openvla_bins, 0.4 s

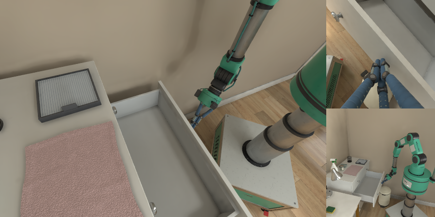R 141 92 810, -48 83 28, -65 -12 -75, 2. Camera 801, 9 -60 -80

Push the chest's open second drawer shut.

97 138 117 129 127 134 0
